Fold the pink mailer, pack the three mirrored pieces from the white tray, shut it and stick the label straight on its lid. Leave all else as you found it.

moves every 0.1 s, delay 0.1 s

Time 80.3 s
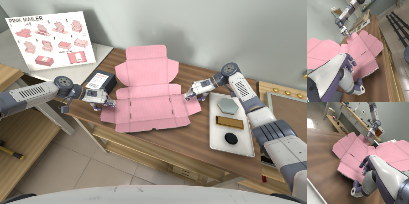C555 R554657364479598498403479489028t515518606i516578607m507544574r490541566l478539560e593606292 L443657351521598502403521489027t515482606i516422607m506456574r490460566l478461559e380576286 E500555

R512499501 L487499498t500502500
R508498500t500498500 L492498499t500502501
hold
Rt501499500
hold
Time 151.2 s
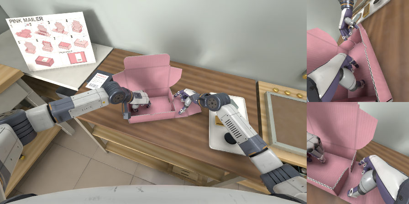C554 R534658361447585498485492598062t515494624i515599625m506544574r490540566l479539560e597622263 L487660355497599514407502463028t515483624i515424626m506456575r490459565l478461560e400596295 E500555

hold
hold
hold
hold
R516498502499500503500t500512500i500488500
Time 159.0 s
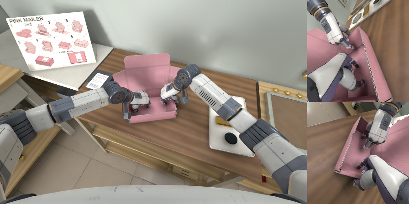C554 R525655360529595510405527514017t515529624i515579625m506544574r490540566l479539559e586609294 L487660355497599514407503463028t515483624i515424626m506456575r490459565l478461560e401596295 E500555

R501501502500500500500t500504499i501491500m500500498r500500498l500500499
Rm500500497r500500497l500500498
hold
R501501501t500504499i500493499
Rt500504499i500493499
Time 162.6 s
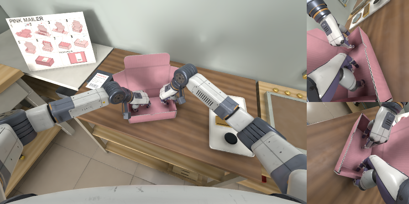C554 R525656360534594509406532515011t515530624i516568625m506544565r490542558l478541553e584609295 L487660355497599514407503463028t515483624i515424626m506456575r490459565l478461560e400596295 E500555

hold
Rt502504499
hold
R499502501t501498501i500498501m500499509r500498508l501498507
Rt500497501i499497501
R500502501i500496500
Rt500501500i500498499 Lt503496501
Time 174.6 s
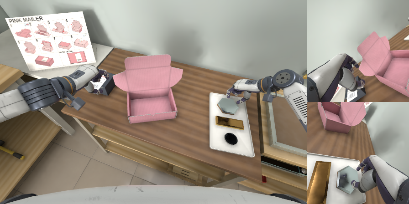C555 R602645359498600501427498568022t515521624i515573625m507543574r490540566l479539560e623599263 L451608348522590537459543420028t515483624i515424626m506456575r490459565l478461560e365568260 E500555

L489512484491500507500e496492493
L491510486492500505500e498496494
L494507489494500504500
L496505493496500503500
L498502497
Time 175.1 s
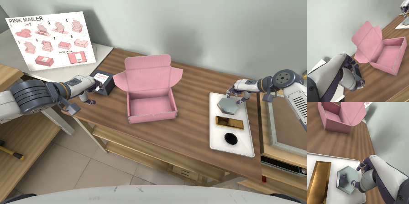C555 R602646359498600501427498568022t515521624i515573625m507543574r490540566l479539560e623599263 L446614339512596524456527414028t515483624i515424626m506456575r490459565l478461560e363565257 E500555

hold
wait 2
Rt500495501i500508500m499501503r500500501
Rt499477501i501521499m498510521r499501513l500499504
Rt498460494i501545489m497542539r497520539l499504526
Rt499452484i505548482m498573532r495562546l495535544
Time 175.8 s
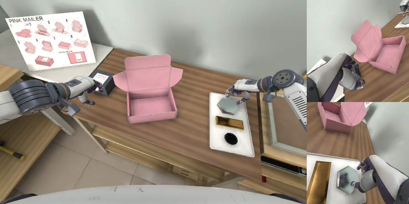C555 R602646359498600501427498568033t515514625i515581625m506545581r490540569l479539561e623599263 L445614339512597523456526414028t515483624i515424626m506456575r490459565l478461560e363565256 E500555

Rt500464482i505534484m497571513r497581528l492578526
Rt501480486i504516490m502544497r500567503l492581497
Rt501494494m501521493
Rt501498497m501510496r501515492
R500501500t501503502i501495504m500499503r500499503l502495505
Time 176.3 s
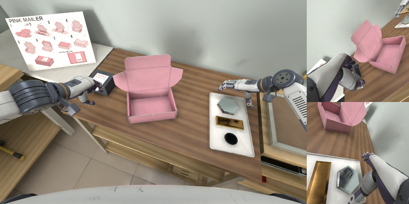C555 R602646359498600501427498568096t515464607i521629607m504627610r487624609l470623586e623599263 L445614339512597523456526414028t515483624i515424626m506456575r490459565l478461560e363565256 E500555

R501506500t500511509i501488510m500490509r500491508l502490511
R501512500t500511509i500488510m500488510r500488509l502489510
R500515500t500510508i500488509m500488509r500487508l501489509
R500516500t500507504i500488507m500489507r500495503l500495504
R500516500i500493504m500494503r500496503l499497502
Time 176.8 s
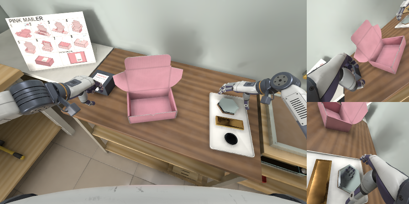C555 R602650359498600501427498568096t515475616i521617618m504617619r487615616l473610598e622600263 L445614339512597523456526414028t515483624i515424626m506456575r490459565l478461560e363565256 E500555

R500516500t500504502i500495503m500495503r500497502
R500516500t500505503m500498501
R499516500t500503501i500497501m500498501
R499513500t500511503i500491503m500495501
R500508500t500503501i500499500m500499500
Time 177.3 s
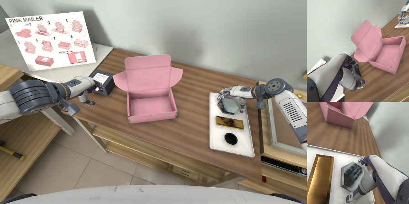C555 R602658359498600501427498568096t515483620i521608623m504609624r487610620l472607600e619604264 L445614339512597523456526414028t515483624i515424626m506456575r490459565l478461560e363565256 E500555

R501504500t500512504i500495502m500497501
R500502500t500497500i500505499m500502500
Rm500502500
hold
Rt500501501i500496502m500495501r500496502l500497502
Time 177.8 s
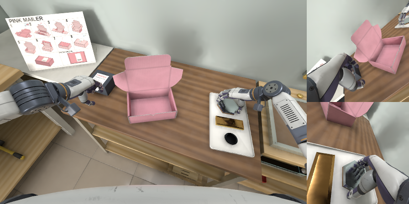C555 R602661359498600501427498568096t515487622i521608623m504608624r487610620l472607600e619604264 L445614339512597523456526414028t515483624i515424626m506456575r490459565l478461560e363565256 E500555

Rt500504502i500494502
Rr500496501l500497502
Rt500504501i500499500m500495500r500495500
Rt500499500i500503499m500495500r500495500l500499501
Rr500495500
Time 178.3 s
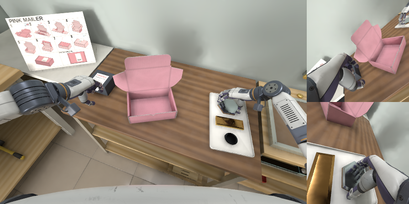C555 R602661359498600501427498568096t515489623i521601626m504602625r488604622l472604603e619604264 L445614339512597523456526414028t515483624i515424626m506456575r490459565l478461560e363565256 E500555

Rm500495500r500495500l500502498
Rt500511503i500499500m500499500r500496500l500501499
Rt500519504i500495501m500497500l500499501
Rt500527504i500492502m500495500r500497501l500498501
Rr500496501l500498501
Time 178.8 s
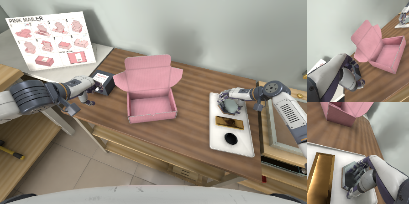C555 R602661359499600501427498568093t515492624i521600626m504599625r487599622l472601604e619604264 L445614339512597523456526414028t515483624i515424626m506456575r490459565l478461560e363565256 E500555

Rt500523503i500492502m500493500l500501500
Rl500504498
Rt499522503l500501499
Rl500499501
R500500500l500501499
R500495500l500504498
R499488500500499500500
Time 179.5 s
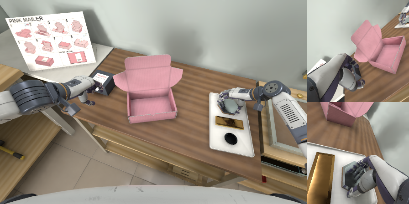C555 R602661359499600501427498568093t515492624i521600626m504599625r487599622l472602604e619604264 L445614339512597523456526414028t515483624i515424626m506456575r490459565l478461560e363565256 E500555

R493472500500497500500
R483459499500493500500l500499501
R468461498500487500500
R454470497500481500500e498495515
R447478496500478501500
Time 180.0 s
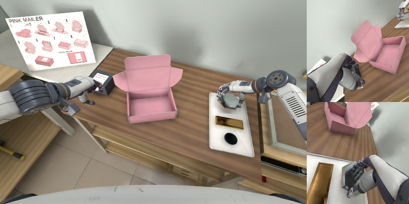C555 R594646359499600501420498560093t515492624i521600626m504599625r487599622l472605602e621601265 L445614339512597523456526414028t515483624i515424626m506456575r490459565l478461560e363565257 E500555

R446480497500478501500
R445483497500479500500t498521503
R445486497500482500500
R444491497500485501500
R442494498500488501500
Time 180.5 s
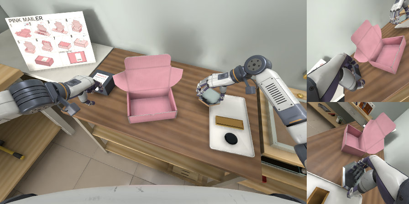C555 R566636357498600501403498526093t515492624i521600626m504599625r487599622l472604602e614601277 L445614339512597523456526414028t515483624i515424626m506456575r490459565l478461560e363565256 E500555

R443498499500491500500 L500500500
R443500499500491500500
R443500499500492500500
R443500499500492500500
R443500499500492501500
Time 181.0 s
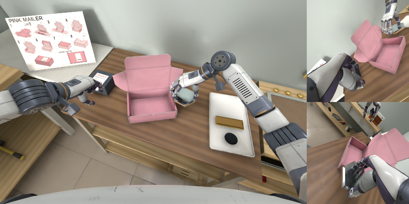C555 R532635356498600500400498505093t515492624i521600626m504599625r487599622l472604602e595605291 L446614339512597523456526414028t515483624i515424626m506456575r490459565l478461560e363565256 E500555

R443500499500492501500
R443500499500493500500
R444502499500493500500
R449509499500493501500
R456516499500494500500
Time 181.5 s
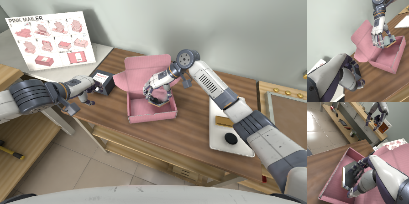C555 R504635355498600499400498493093t515492624i521600626m504599625r487599622l472604602e579605300 L446614339512597523456526414028t515483624i515424626m506456575r490459565l478461560e363565256 E500555

R474513499501496500500
R491505500
hold
hold
hold
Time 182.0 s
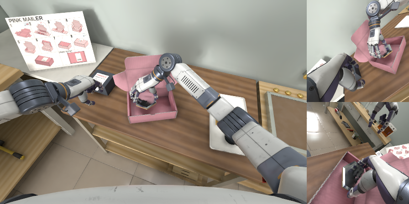C555 R492640355498600500401498486093t515492624i521600626m504599625r487599622l472604602e569606302 L445614339512597523456526414028t515483624i515424626m506456575r490459565l478461560e363565256 E500555

hold
R500516500
R501533499
R501541499
R500538500
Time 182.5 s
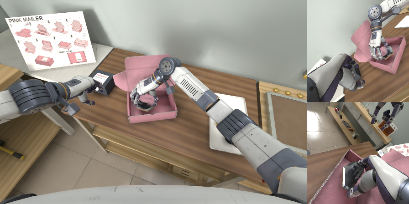C555 R492647355498600500401498486093t515492624i521600626m504599625r487599622l472604602e568608300 L446614339512597523456526414028t515483624i515424626m506456575r490459565l478461560e363565256 E500555

R500528500
R500515500500500500500
R500507500
R500504500
hold
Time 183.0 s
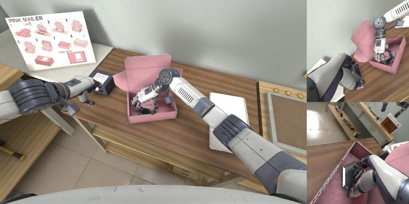C555 R492660355498600500401498486093t515492624i521600626m504599625r487599622l472604602e566611298 L446614339512597523456526414028t515483624i515424626m506456575r490459565l478461560e363565256 E500555

Rt499520503m501492501
hold
hold
R500500500t500510502i500496501m500496500r500498500
Rt500501500i500501500m500500499r499500500
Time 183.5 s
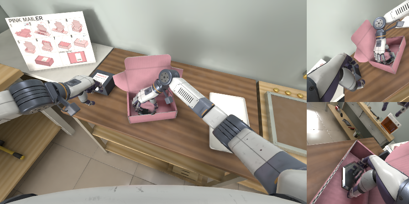C555 R492660355498600500401498486093t515491624i521600626m504599626r487599622l472604602e566611298 L446614339512597523456526414028t515483624i515424626m506456575r490459565l478461560e363565256 E500555

Rt500498499i500502499m500502499r500502500l500502498
Rt500497499i500505498m500505500r500504500l500504497
Rt500495498i500510496m500510499r500510499l500506495
Rt501495498i500511495m500508499l500503498
Rt500497499i500511495r500506499l500499501
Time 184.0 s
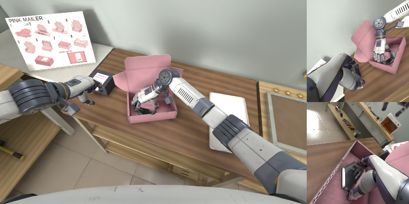C555 R492660355498600500401498486096t515486622i521603625m504607625r487606621l472609599e566611298 L446614339512597523456526414028t515483624i515424626m506456575r490459565l478461560e363565256 E500555

Rt500499500i500504498
Rt500501500
hold
R500497499
R500491499
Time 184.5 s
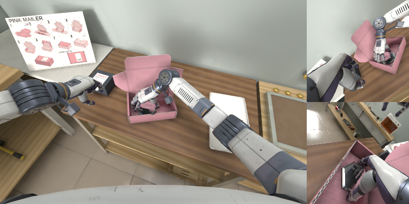C555 R492660355498600500401498486096t515485621i521605624m504609624r487610621l472607600e566611298 L446614339512597523456526414028t515483624i515424626m506456575r490459565l478461560e363565256 E500555

R500481500
R500467501
R500457500
R500451500
R513459494500503500500
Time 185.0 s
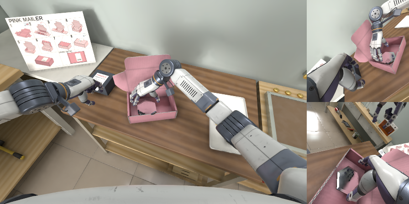C555 R492642355498600500401498486096t515485621i521605625m504609624r487610621l472607600e569607301 L446614339512597523456526414028t515483624i515424626m506456575r490459565l478461560e363565256 E500555

R536477485500508500500
R554493477499512500500
R561496474499513500500
R559496474499512500500
R558496474499512500500
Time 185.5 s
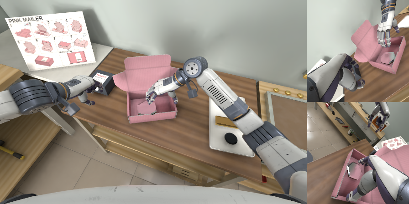C555 R517634344498600501400498506096t515485621i521605625m504609624r487610621l472607600e593610287 L445614339512597523456526414028t515483624i515424626m506456575r490459565l478461560e363565256 E500555

R557497474499513500500
R558499474500513500500
R558503475500514500500
R558507475499514500500
R556510475499514500500
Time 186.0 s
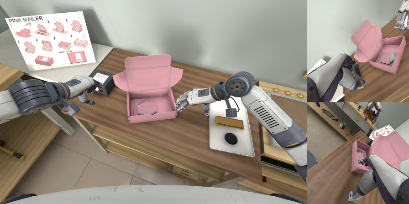C555 R546634332497600501404497528096t515485621i521605625m504609624r487610621l472607600e615607266 L445614339512597523456526414028t515483624i515424626m506456575r490459565l478461560e363565256 E500555

R556513475499515499500
R554514477500514499500
R549512479500513500500e529452459
R544512480500512500500e525447467
R541511482499511499500e515461470
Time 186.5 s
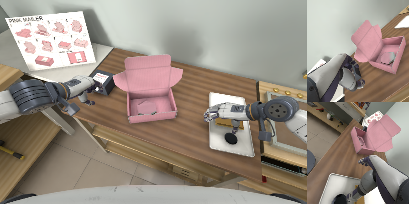C555 R574640319497600502415497552096t515485621i521605625m504609624r487610621l472607600e634588239 L445614339512597523456526414028t515483624i515424626m506456575r490459565l478461560e363565256 E500555

R539511483499510499500e500493464
R536510483500509500500e491511460
R524507488500506500500e492510473
hold
hold
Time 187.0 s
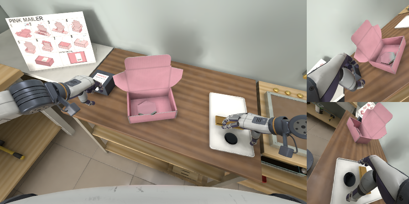C554 R591645312498600502423497564096t515485621i521605625m504609624r487610621l472607600e635582222 L445614339512597523456526414028t515483624i515424626m506456575r490459565l478461560e363565257 E500555

R500501501
R500500500
R500501499t500503502i500494501m500494501r500492501l500496503
R501506501t500510503i500488501m500488501r500486501l501491505
R502512504t500511503r500488501
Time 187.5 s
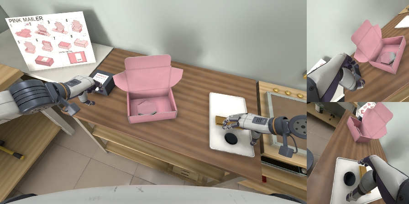C555 R591646312498600502423498564096t515488623i520598627m504604625r487602621l472603603e635582222 L446614339512597523456526414028t515483624i515424626m506456575r490459565l478461560e363565257 E500555

R502515504t500510502i501494499m500487501r500488500l500493503
R501516502t500506500i501500499m500494500r500495500l500498501
R500516500t500505500i500498500m500495500r500495500
R500515500t500504500m500497500l500495502
R500515500t500505500l500500501
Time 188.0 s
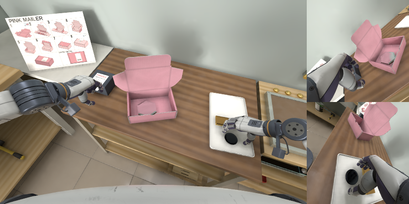C555 R591654313498600501423498564076t515500624i521591626m504592625r487591622l472596606e634586224 L446614339512597523456526414028t515483624i515424626m506456575r490459565l478461560e363565256 E500555

R500515500t500509501i500496500m500497500l500496502
R499513500t500503500i500499500m500499500
R500509500t500510500i500496500m500497500
Rt500498499i500501500m500501500
Rm500501500
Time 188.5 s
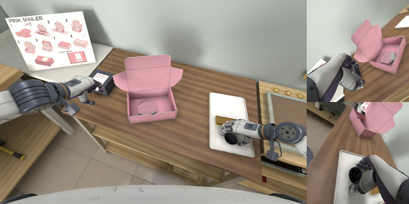C555 R591660313498600502423498564064t515509625i521587626m504589625r487590622l472593608e633589224 L446614339512597523456526414028t515483624i515424626m506456575r490459565l478461560e363565256 E500555

hold
Rt500497500
Rt500506500i500497500m500495500r500495500l500495501
Rt500506500
Ri500497500m500495500r500495500l500494501
Rt500505500i500497500m500495500r500495500l500495500
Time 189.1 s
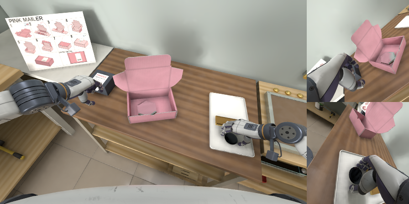C555 R591660313498600502423498564063t515509624i521587626m504586625r487587622l472588609e633589224 L446614339512597523456526414028t515483624i515424626m506456575r490459565l478461560e363565256 E500555

Rt500504500i500496500m500495500r500495500l500495500
Rt500504500m500495500r500495500l500496500
Rt500504500i500496500m500499500r500495500l500495500
Rt500499500i500496500r500495500l500495500
Rt499500500i500501500r500497500l500498500
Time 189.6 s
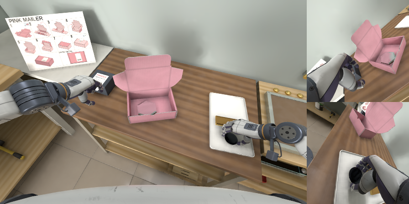C555 R591660313498600502423498564054t515512624i521583626m504581625r487580622l472581609e633589224 L446614339512597523456526414028t515483624i515424626m506456575r490459565l478461560e363565256 E500555

Rt500508500i500497500m500497500
Rt501517498i500494499m500495499
Rt502521497i500489499m500494499
Rm500493499
Rt501520497i500487499m500491499r500498500l500498500
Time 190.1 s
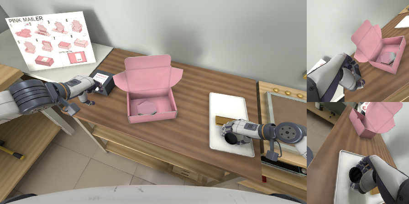C555 R591660313498600502423498564052t515515624i521582626m504581625r487577622l472579609e633589224 L446614339512597523456526414028t515483624i515424626m506456575r490459565l478461560e363565256 E500555

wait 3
Rt501515498i499491499m500494499
Rt500505500i500497500m500498500
Rt500499500i500501500m500501500r500501500l500501500
Rt500497500i500503500m500503500r500504500l500504500
Rt500495500i500505500m500505500r500506500l500506500
Rt500489500i500511500m500510500r500514500l501512500
Rt500491500i500506500m500507500r500512500
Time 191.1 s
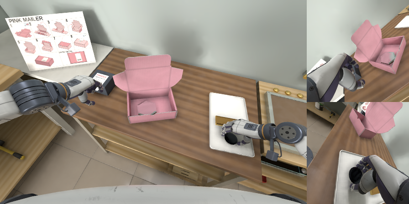C555 R591660313498600502423498564060t515510625i521586626m504585626r487580622l472582610e633589224 L446614339512597523456526414028t515483624i515424626m506456575r490459565l478461560e363565256 E500555

Rt500495500i500502500
Rl500503499
R500496500
R500489500
R500478500
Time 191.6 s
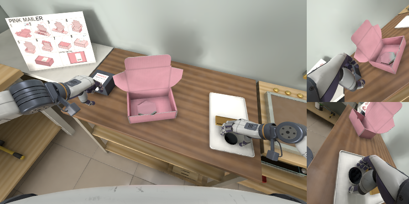C555 R591658313498600502423498564072t515503625i521590626m504591626r487590622l472592608e633588224 L446614339512597523456526414028t515483624i515424626m506456575r490459565l478461560e363565256 E500555

R500470500
R499471500
R500476500m500499500
R500486500
hold
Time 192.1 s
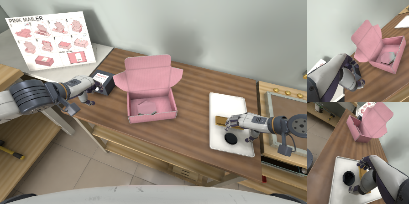C555 R591645313498600502423497564072t515503625i521590626m504590626r487590622l472592608e636582223 L446614339512597523456526414028t515483624i515424626m506456575r490459565l478461560e363565256 E500555

hold
hold
R500513500
R500526500
R501532500
R500530500
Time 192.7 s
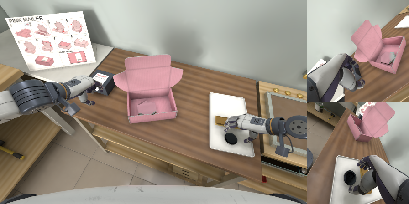C555 R591650313498600502423498564071t515503625i521590626m504590626r487590622l472592608e635583224 L446614339512597523456526414028t515483624i515424626m506456575r490459565l478461560e363565256 E500555

R500521500
R500512500
hold
hold
R500500500
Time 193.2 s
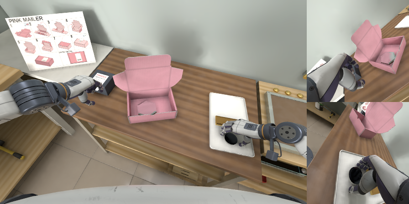C555 R591660313498600502423498564071t515503625i521590626m504590626r487590622l472592608e633589224 L446614339512597523456526414028t515483624i515424626m506456575r490459565l478461560e363565256 E500555

hold
Rt500504500i500497500m500495500r500495500l500495501
hold
Ri500497500m500495500l500494501
Rt500504500i500497500m500495500r500495500l500495500
Ri500497500m500495500r500495500
Rt500504500i500497500m500494500r500495500l500496500
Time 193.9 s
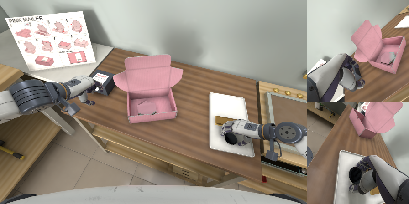C555 R591660313498600502423498564063t515507625i521587626m504584626r487585622l472585610e633589224 L446614339512597523456526414028t515483624i515424626m506456575r490459565l478461560e363565256 E500555

Rt500504500i500497500m500494500r500495500l500496500
Rt500504500i500496500m500494500r500495500l500496500
Rt500499500i500496500m500499500r500495500l500496500
Ri500496500m500500499r500495500l500496500
Ri500495500r500495500l500496500
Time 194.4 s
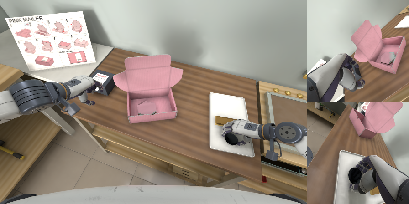C555 R591660313498600502423498564054t515510625i521581626m504578626r487577622l472578609e633589224 L446614339512597523456526414028t515483624i515424626m506456575r490459565l478461560e363565256 E500555

Ri500495500r500494500l500496500
Rt500503500i500498500m500498500r500499500l500499500
Rt500512499i500496499m500497499r500501500
Rt501521498i500492499m500495499
Rt501522497i500490498m501495498
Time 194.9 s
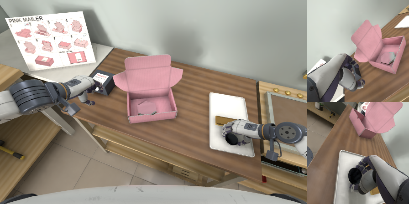C555 R591660313498600502423498564052t515510624i521579626m504577625r487572622l472574609e633589224 L446614339512597523456526414028t515483624i515424626m506456575r490459565l478461560e363565256 E500555

Rt502522497i499487498m501492499r500498500l500498500
Ri499486498m501491499
hold
Rm500491498
hold
Rt501516498i500490498m500494498
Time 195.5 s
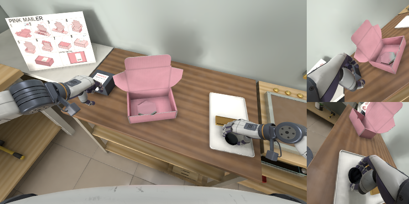C555 R591660313498600502423498564051t515512624i521579626m504577626r487571622l472573609e633589224 L446614339512597523456526414028t515483624i515424626m506456575r490459565l478461560e363565256 E500555

Rt500505500i500497500m500498500
Rt500499500i500501500m500501500r500501500l500501500
Rt500497500i500503500m500504500r500504500l500504500
Rt500496500i500505500m500505500r500506500l500506500
Rt500490500i500511500m501513500r500515500l501516500
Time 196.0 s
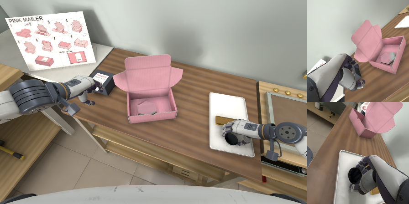C555 R591660313498600502423498564056t515509624i521581626m504579626r487573622l472575609e633589224 L446614339512597523456526414028t515483624i515424626m506456575r490459565l478461560e363565256 E500555

Rt500494500i500509500m500510500r500515500
Rt500497500i500505500r500513500
R500499500l500504499
R500495500t500501500
R500489500
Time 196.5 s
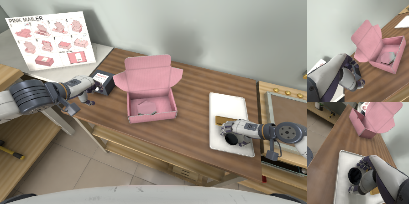C555 R591659313498600502423498564072t515503625i521590626m504590626r487590622l473591609e633588224 L446614339512597523456526414028t515483624i515424626m506456575r490459565l478461560e363565256 E500555

R500479500
R500471499
R500471499
R499476500
R500486500
